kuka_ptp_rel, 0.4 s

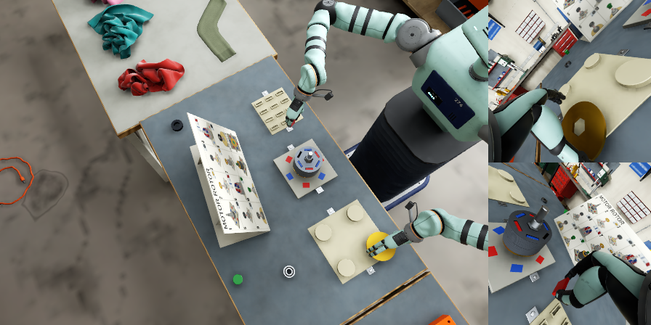R joints 60 73 -45 113 88 -77 58, 528 -241 133, -1 0 -100, 95 32 -1, 11, tips 13 22 104, 13 56 105, 5 37 55. L joints 92 83 -109 125 44 -55 109, 485 279 44, 8 0 -100, -100 1 -8, 81, tips 13 22 96, 17 -101 97, 3 -102 98. Torso joints 230. Base. Camera 930 186 1279, -14 -31 -94, -86 50 -4

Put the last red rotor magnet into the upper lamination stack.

R: PTP_REL {A1 10.05, A2 -14.16, A3 -3.70, A4 -9.06, A5 2.00, A6 -4.77, A7 -3.40}
R: GRIP(0.0)
R: SET_middle({middle_x 0.0, middle_y 1.0, middle_z -1.5})
L: PTP_REL {A1 0.03, A2 0.05, A3 0.01, A4 0.16, A5 0.00, A6 -0.16, A7 0.10}
